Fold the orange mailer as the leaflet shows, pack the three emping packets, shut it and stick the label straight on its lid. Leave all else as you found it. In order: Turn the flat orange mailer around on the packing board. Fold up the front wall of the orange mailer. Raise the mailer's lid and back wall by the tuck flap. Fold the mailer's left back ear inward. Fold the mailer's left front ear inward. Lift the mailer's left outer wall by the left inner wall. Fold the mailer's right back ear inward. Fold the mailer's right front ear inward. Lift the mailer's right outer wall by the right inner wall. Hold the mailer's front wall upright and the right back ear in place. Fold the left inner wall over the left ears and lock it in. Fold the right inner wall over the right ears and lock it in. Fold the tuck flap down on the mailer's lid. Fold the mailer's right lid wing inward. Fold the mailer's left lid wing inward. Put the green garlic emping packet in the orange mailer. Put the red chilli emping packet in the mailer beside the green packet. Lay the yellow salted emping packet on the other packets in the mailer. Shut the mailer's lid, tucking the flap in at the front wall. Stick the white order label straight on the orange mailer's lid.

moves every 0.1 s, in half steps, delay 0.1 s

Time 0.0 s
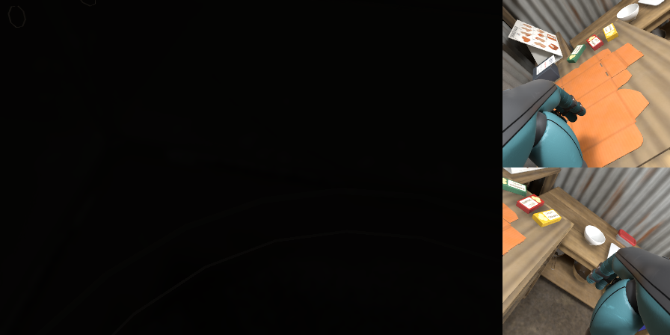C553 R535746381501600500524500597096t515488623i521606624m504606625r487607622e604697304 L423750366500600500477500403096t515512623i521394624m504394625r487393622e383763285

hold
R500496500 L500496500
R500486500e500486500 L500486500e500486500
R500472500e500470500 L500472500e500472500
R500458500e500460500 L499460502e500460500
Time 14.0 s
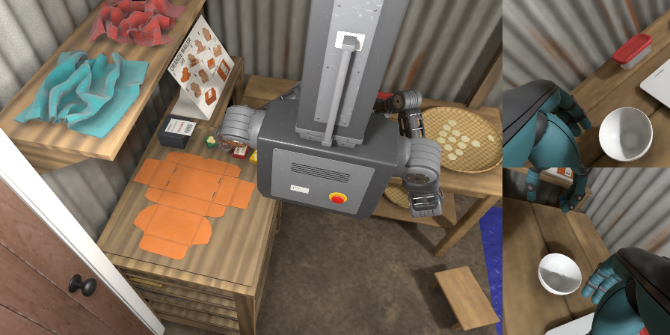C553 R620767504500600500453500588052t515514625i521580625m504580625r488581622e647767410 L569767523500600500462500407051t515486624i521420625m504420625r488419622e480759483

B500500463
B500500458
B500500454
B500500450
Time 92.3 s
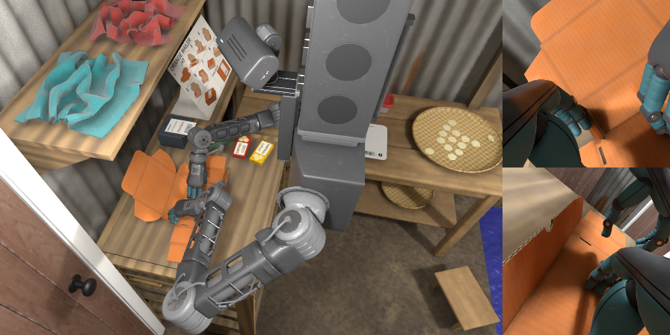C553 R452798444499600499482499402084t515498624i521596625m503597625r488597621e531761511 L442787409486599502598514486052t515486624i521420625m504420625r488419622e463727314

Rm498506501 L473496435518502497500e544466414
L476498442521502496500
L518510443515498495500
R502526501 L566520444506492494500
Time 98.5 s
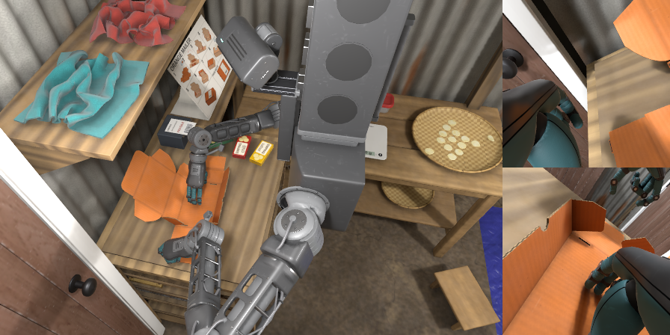C553 R452798444499600498481498402084t515497624i521596625m504596625r488597621e532761511 L441782372494600506599506492035t516489615i516421610m506456574r490460566e484706282

L502520508502570504500t499493501i501507496m500500499r500500499e538478471
L501520505502570504500t499502502i501502497m501500500r500499500
Rt496506500 L500520507502572504500t499500499i500500501r500499500
L503522507501570503500t500500493i499497500r500500501
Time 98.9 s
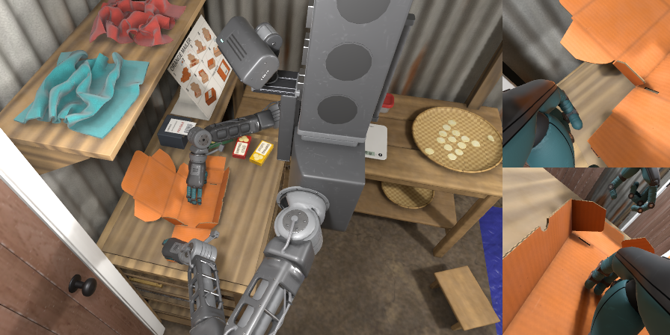C553 R452798444499600498481498402084t515497624i521596625m504596625r488597621e532761511 L441786374496599509582509444030t515485612i516423608m507456574r490459566e490703277

L500518507502564504500i500499499m499500500
Rt496507501 L499514506502558504500m499500500
L500510504501542503500e473476514
L499508502501528503500e474472512
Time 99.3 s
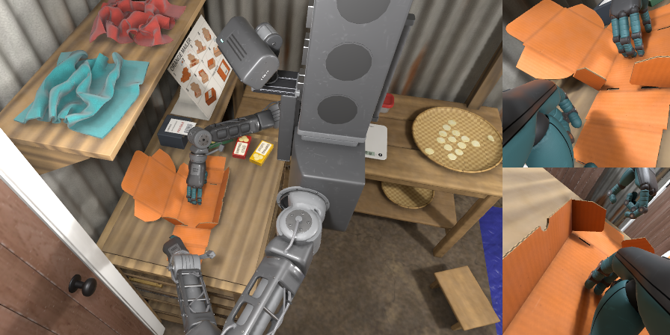C553 R452798444499600498481498402084t515497624i521596625m504596625r488597621e532761511 L441790376497599511553511416029t516484607i516422607m506457574r490460566e487699279

L502508501500520500500e475478515
L502506501500520500500
L502506501500520500500
L500506500499520502500e470468524
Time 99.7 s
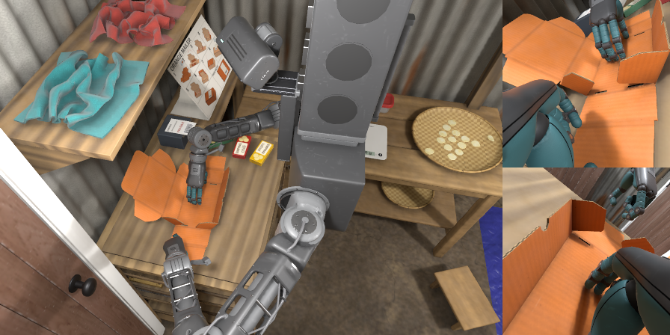C553 R452797444499600498481498402083t515498624i521596625m504596625r488597621e531761511 L441791376499599512539512409029t516484607i516422607m506457574r490460566e481693282

L500508500499520502500
L500510500499526502500
L501510503501532503500
L504510505502536501500
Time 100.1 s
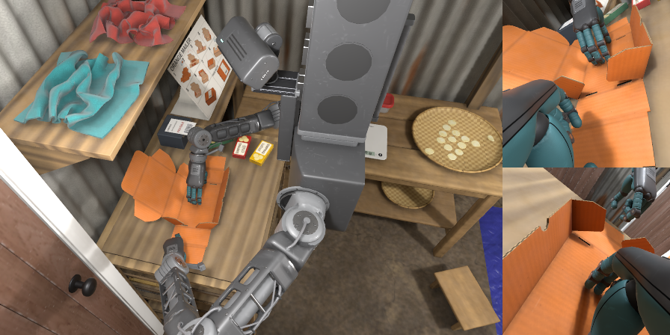C553 R452797444499600498481498402083t515498624i521596625m504596625r488597621e531761511 L441793377499599512522512403029t516484607i516422607m506457574r490460566e480695284

L501510505501540503500
Rm498499501 L500512504501546503500
L501518505501546503500
L501528505499530502500
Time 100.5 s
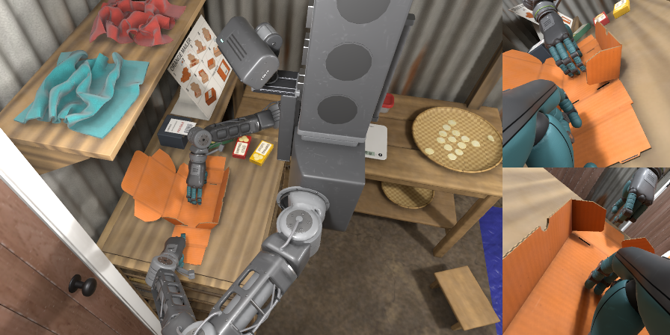C553 R452798444499600499481498402083t515498624i521596625m504596625r488597621e531761511 L441795378501599512494512401029t516484607i516422607m506457574r490460566e478701285

Rm499499501 L501536503496510502500
L502534501
L502526501
hold
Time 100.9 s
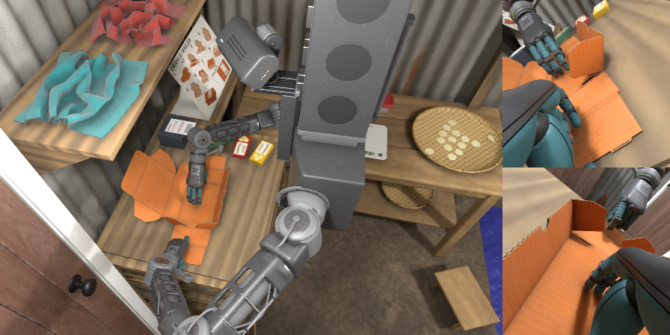C553 R452798444499600499481499402084t515498624i521596625m504596625r488597621e531761511 L441802379501599511486511402029t516484607i516422607m506457574r490460566e475705289

Rt497507501 L501508498
Rm499499502
hold
hold
L503510502498500499500t499501500
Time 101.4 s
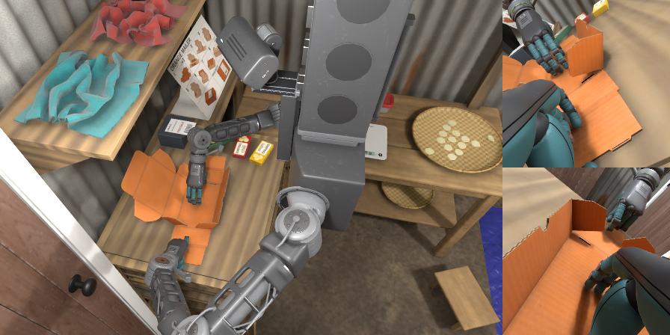C553 R452798444499600499481499402084t515497625i521596625m504596625r488597621e531761511 L441802379501599510486510402029t517483607i516422607m506457574r490460566e474705289

L505512508496500500500
L506512513496500500500
Rt497508500 L507512516501502498500t498501500
L508508514514502497500t498500500
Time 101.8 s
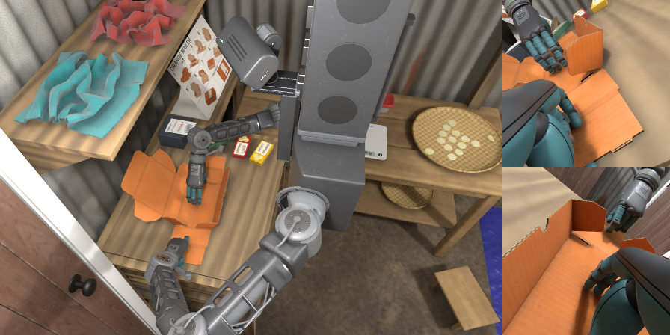C553 R452798444499600499481498402084t515497624i521596625m504595625r488597621e531761511 L441802380500600507486507401030t517485607i516422607m506457574r490460566e472704291

Rt498509500 L507504509524500495500
L507500504529500494500
Rt498509501 L505498503531500495500e525530485
L506494501534500494500t500498500
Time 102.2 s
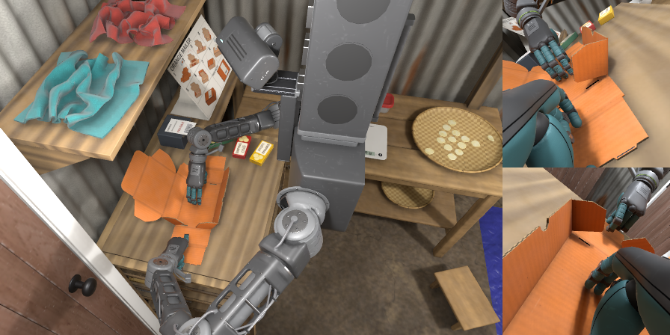C553 R452798444499600498481498402084t515497624i521596625m504596625r488597621e531761511 L441800381503598521486521403032t515486607i516422607m506457574r490460566e477710287

Rt498509501 L503492502534500494500t500497499
Rm498500502 L505488503531502495500e527536490
Rt498510502 L504484505531502495500t500496499e527540493
L504482505531500495500e526538495
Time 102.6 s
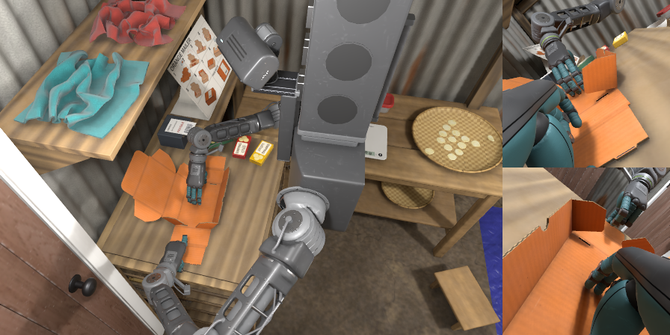C553 R452798444499600498481498402084t515497624i521596625m504596625r488597621e531761511 L441798381506591541487542410032t515486608i516422607m506457574r490460566e483716285

L504484505528500496500t500495498e520532498
L505490508518500497500
Rt498510501
hold
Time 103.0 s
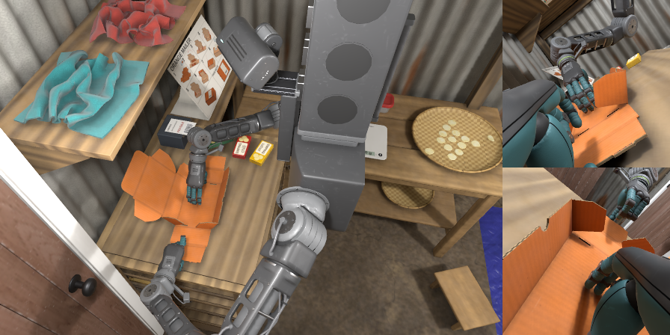C553 R452797444499600499481498402083t515497625i521596625m504596625r488597621e531761511 L441795381507584554488555417029t516484607i516422607m506457574r490460566e486720284

hold
L505492508514502497500
L505482508524502495500e512526503
L504478509525500496500e520534502
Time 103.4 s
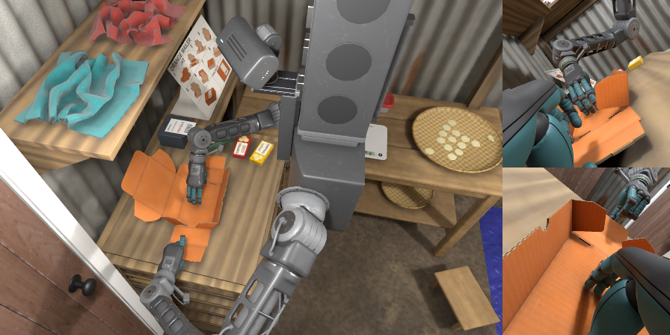C553 R452797444499600498482498402083t515497625i521596625m504596625r488597621e531761511 L441793381509580559489560421028t516483606i516422607m506457574r490460566e487722284

L504478509523500497500t501499500e522532502
Rt499510500 L506478510515500498500t501500500e515522502
L505480515508500498500e508514502
L508482518505502499500t500501500e503508502
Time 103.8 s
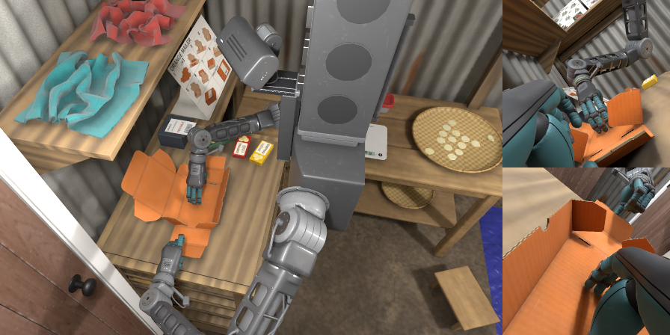C553 R452797444499600499482498402083t515498624i521596625m504596625r488597621e531761511 L441789382509572568490569428028t516482606i516422607m506457574r490460566e490726284

Rt499510501m499500501 L508484521e503508502
L507486523500500500500t500501501e502506501
L507490520494500499500e502504501
Rm498499501 L502504501477500503500t500501500e503494495
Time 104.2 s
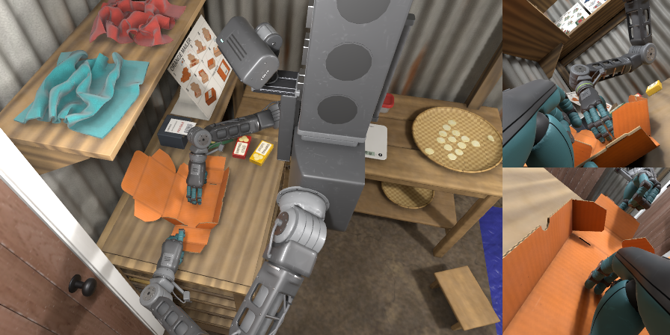C553 R452798444499600499482498402083t515498624i521596625m504597625r488597621e531761512 L442785386510571569490570429029t516483607i516422607m506457574r490460566e491727284

Rm498498501 L500522481462500505500
L497540470452500506500
L496548467449500507500
L498554476452500506500t499500500
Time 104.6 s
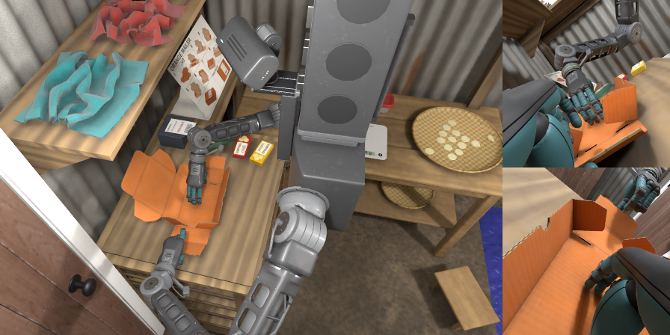C553 R452798444499600499482499402083t515498624i521596625m504597625r488597621e531761511 L442791382507588547487547413030t516484607i516422607m506457574r490460566e490722283

Rm499497502 L499550486459500506500
Rt499509502 L500530496474500505500
L501510498
hold
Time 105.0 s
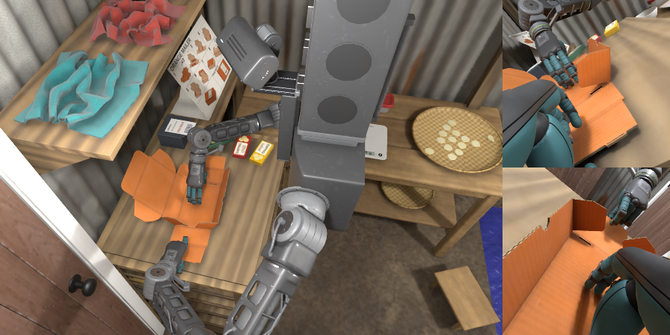C553 R452798444499600499482499402083t515498625i521596625m504597625r488597621e531761511 L441799378504597524486524404030t516484607i516422607m506457574r490460566e487721284

hold
L500502500
L501506503497500501500
Rt499508500 L503508514493500500500
Rm499497501 L505506526493500500500
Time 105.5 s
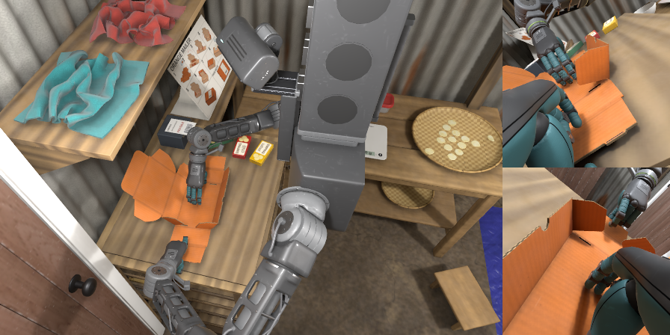C553 R452797444499600499482499402083t515498625i521596625m504597625r488597621e531761511 L441800379503597522486522404030t516484607i516422607m506457574r490460566e486722285

L507502532500500500500
Rm499497502 L508496530510500499500
L506486525518500497500t501500500
L506476517524500495500
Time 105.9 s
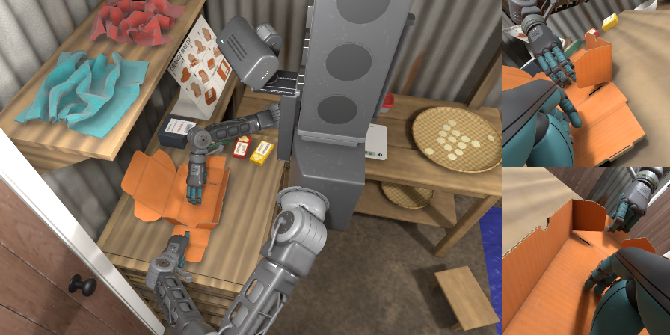C553 R452798444499600499482499402084t515498624i521596625m504597625r488597621e531761511 L442800385504597525486525404030t515484607i516422607m506457574r490460566e485724287

Rm498496502 L503464511523500497500
L505456512520500498500
L504446516518500497500
Rt500509501 L506440522515500498500e501488494
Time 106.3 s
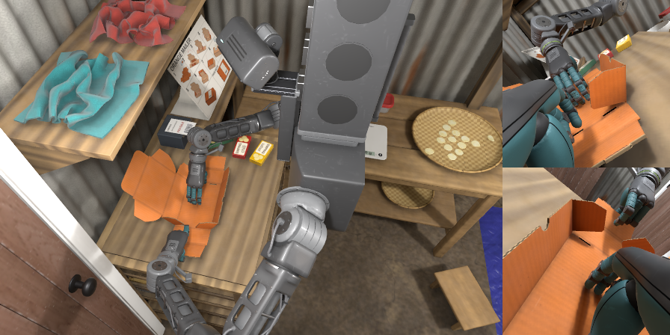C553 R452798444499600498482498402084t515497624i521596625m504596625r488597621e531761511 L443792389505592539487540409030t516485607i516422607m506457574r490460566e488724285

L506440529510500499500t500499499e492484498
L507444535
Rt500510501 L508454542496500500500t499499499
Rm499496501 L510462550488500500500t499499500
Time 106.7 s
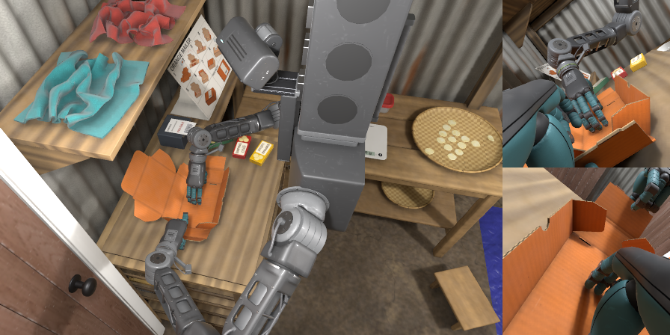C553 R452798444499600498482498402084t515497624i521596625m504596625r488597621e531761511 L444779396506589544487545411029t516484607i516422607m506457574r490460566e485721286

L508472556483500501500
Rt500511501 L510480557479502504500
Rt500511502 L510488557481500505500
Rt500512502 L510494557485500502500
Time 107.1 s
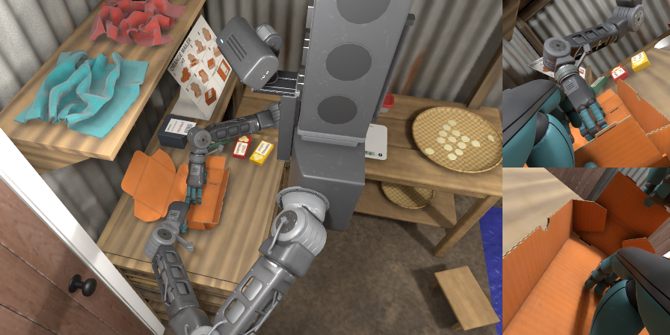C553 R452798444499600499482498402084t515497624i521596625m504596625r488597621e531761511 L445775406505594534486535407029t516483607i516422607m506457574r490460566e478720290

L509502555488500500500t500501500e458496543
Rm499496502 L509508552e464500541
L508510545
L509512540503500499500
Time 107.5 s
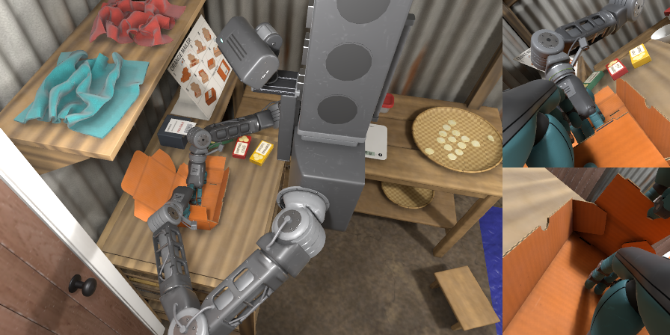C553 R452797444499600499482499402083t515498625i521596625m504596625r488597621e531761511 L447775418504596526486526405030t516484607i516422607m506457574r490460566e468720301

Rt500511501 L508512533507500500500
L507510520507500500500
L500498488497500501500
Rt500510501 L494484455489500503500t501499499
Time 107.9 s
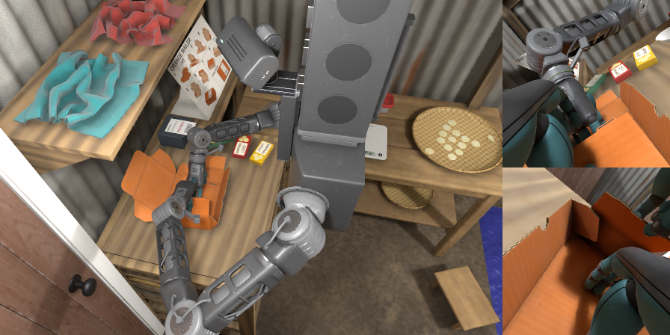C553 R452797444499600499482499402083t516498625i521596625m504597625r488597621e531761511 L448776424504596529486529405030t515485607i516422607m506457574r490460566e467722303

Rm499495501 L492482435487500502500
L492486432490500501500
L491486434493500500500
Rm498495501 L491486434
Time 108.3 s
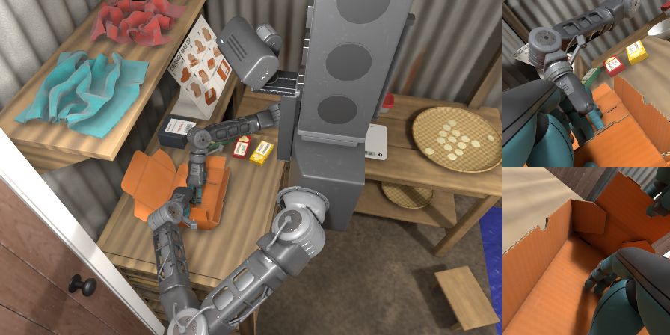C553 R452797444499600499482499402083t516498625i521596625m504596625r488597621e531761511 L446773411503598521486522403029t516483607i516422607m506457574r490460566e472717295

Rt499509500 L493480438t500501500e531474460
Rt499509501 L493472442e529470464
Rt500509501m499495502 L493462449496500500500
Rm499495502 L495458457493500500500
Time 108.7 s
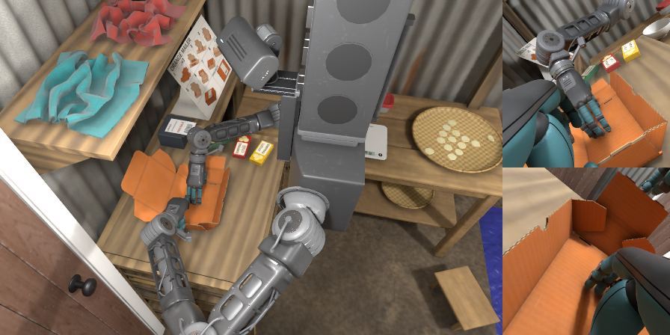C553 R452798444499600499482499402084t515497624i521596625m504596625r488597621e531761511 L444768398503598520486521403029t516484607i516422607m506457574r490460566e479711287

L498472476
L501490491
hold
hold
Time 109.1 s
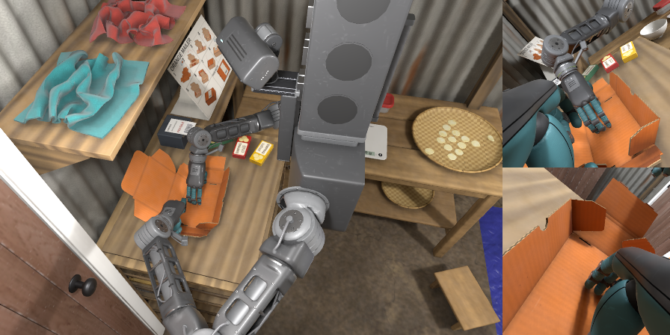C553 R452798444499600499482498402084t515497624i521596625m504596625r488597621e531761511 L444763394502598518486518403030t516484607i516422607m506457574r490460566e480709285

Lt500501501i500499502
Lt501504508i499493510
Lt502513515i498483516
Lt498522515i499479513
Lt499522508i501485506
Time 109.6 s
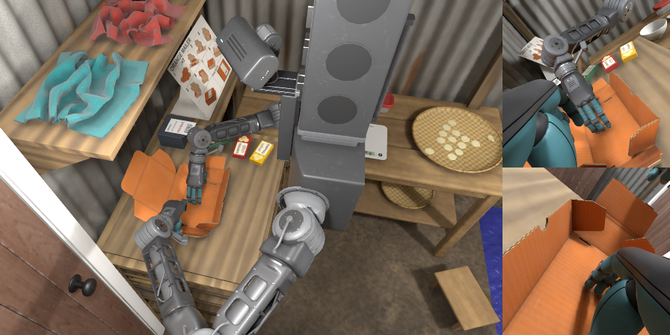C553 R452798444499600499482498402084t515497624i521596625m504596625r488597621e531761511 L444763394502598518486518403053t517498623i514403624m506457574r490460566e480709285

Li501491500
Lt499506498
hold
hold
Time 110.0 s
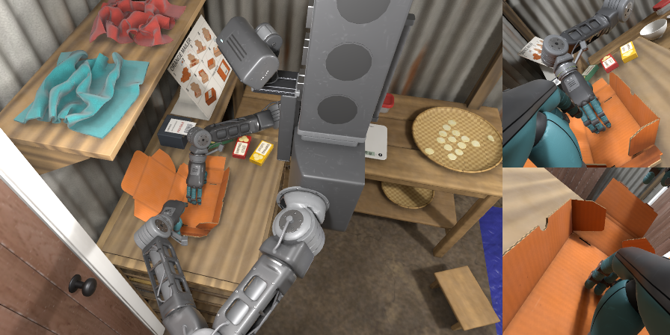C553 R452798444499600499482498402084t515497624i521596625m504596625r488597621e531761511 L444763394502598518486518403071t515512623i515395624m506457574r490460566e480709285

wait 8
Rt500510501
hold
hold
hold
hold
R505522503m499495501 L502502501t500498501i500501500
R506502501 L502506508497500501500t500482502i500511502
R504480505502504497500 L503514518496500500500t500483502i500512502
R496472526497526498500t500505501m501495501 L504518525495500501500i500515501
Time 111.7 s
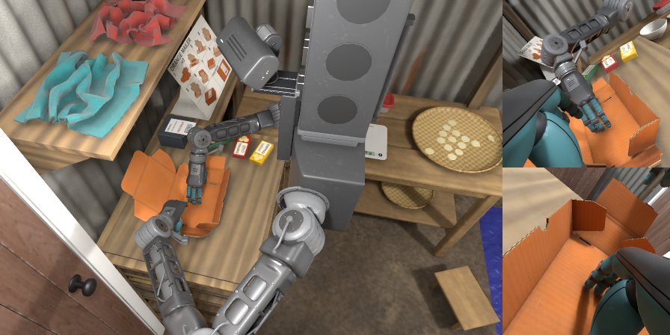C553 R453797444500600499481499402075t515504625i521596625m503593626r488597621e531761512 L444764395502599516486517402058t515502625i515402625m506457574r490460566e478710287

R490478552490548501500t500494500m501502500e553500517 L503518530495500501500t500491500i500511500
R492490565487560502500t500492499m501504499 L508522530495500501500t500490499i500510499
R491492567487564502500t500493499 L508524530493500500500t500489500i500510500
R489492566487564502500m500502499 L505528531495500501500t500490500i500511500
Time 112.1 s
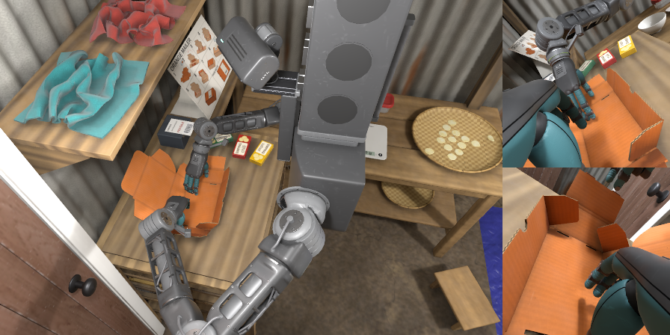C553 R451793453499600494454494411078t515501625i521596625m504594626r488597621e540761515 L445767400502599513486513402039t515490625i515415625m506457574r490460566e475711290

R491492567486564501500 L504530533495500501500t501491499i501511499m500500499r500500499
R491492567486564501500e563510488 L505534531495500501500t500499500i500504500m501500500
R490492568486564501500e558514476 L505534531t500497499i500506499
R488494563486562501500 L506534529496500500500t501483496i502518496m500500498r500500498
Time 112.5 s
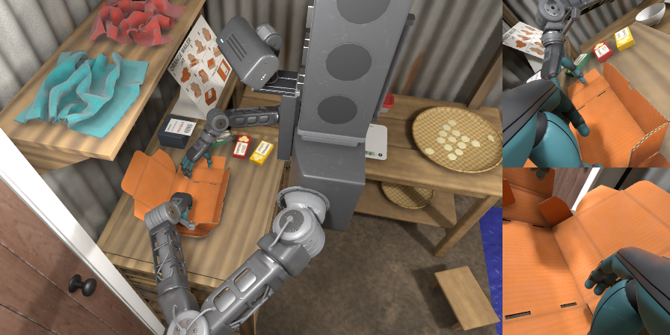C553 R448791469492598484416485449082t515498625i521596625m504596625r488597621e557762514 L446774407501600508485508401024t515480624i516427625m506457574r490460566e469716298

R487496557487558502500 L506534529495500501500t500500501i500498500m499500500r500500501
R481500547489550498500 L504534528495500501500t500505501r500500501
R481504535490542497500 L504534528i498489502
R477506523492536498500 L504532528497500501500m500500501
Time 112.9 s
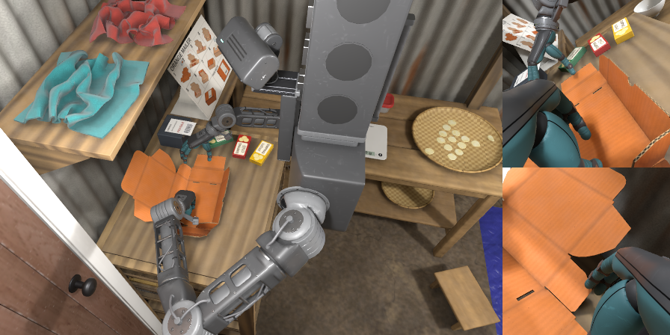C553 R445790480486597479402483487082t515498625i521596625m504596625r488597621e562766507 L447782413501600505485505401021t515478624i516428625m506457574r490460566e466719304

R477510514495530497500 L505530526495498501500e484508530
R471512506495526497500 L504528525
R470512499495524497500 L502524524496500502500
R481508496497516498500 L504526521
